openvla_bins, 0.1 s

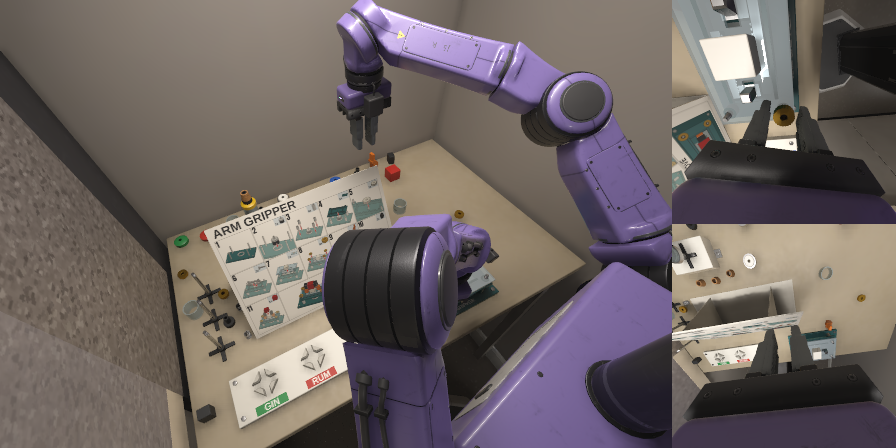R 60 -183 662, 7 64 77, 89 -38 24, 21. L 232 172 692, 6 64 77, 17 75 -64, 37. Base. Camera 747, -7 -64 -77

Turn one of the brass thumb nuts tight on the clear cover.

128 128 128 128 128 128 58 128 128 128 128 128 128 102 128 128 128
